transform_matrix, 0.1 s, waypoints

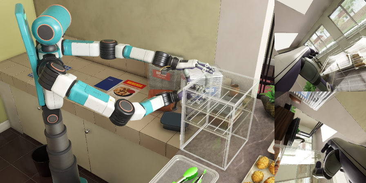R 760 -283 190, 52 -85 0, 74 45 50, 15, tips 17 24 104, 17 72 105, 7 36 87, -9 31 78, -18 32 70. L 713 -308 310, 52 -41 -75, -62 43 -66, 93, tips 15 10 122, 21 -112 115, 3 -116 119, -13 -114 116, -28 -102 98. Camera 30 -1411 983, 27 82 -50, 94 -33 -3
right matrix: 0.428 0.738 0.521 0.760 0.259 0.452 -0.854 -0.283 -0.866 0.501 0.002 0.190; gripper: 0.015; thumb: 0.017 0.024 0.104; index: 0.017 0.072 0.105; middle: 0.007 0.036 0.087; ring: -0.009 0.031 0.078; little: -0.018 0.032 0.070
left matrix: -0.590 -0.622 0.516 0.713 -0.807 0.426 -0.409 -0.308 0.035 -0.657 -0.753 0.310; gripper: 0.093; thumb: 0.015 0.010 0.122; index: 0.021 -0.112 0.115; middle: 0.003 -0.116 0.119; ring: -0.013 -0.114 0.116; little: -0.028 -0.102 0.098

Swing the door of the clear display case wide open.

right matrix: 0.427 0.735 0.527 0.763 0.263 0.457 -0.850 -0.288 -0.865 0.502 0.002 0.188; index: 0.017 0.073 0.105; middle: 0.007 0.036 0.086; ring: -0.009 0.031 0.077; little: -0.018 0.033 0.070
left matrix: -0.592 -0.649 0.479 0.715 -0.806 0.473 -0.355 -0.310 0.004 -0.596 -0.803 0.279; index: 0.022 -0.095 0.121; middle: 0.007 -0.083 0.125; ring: -0.012 -0.099 0.122
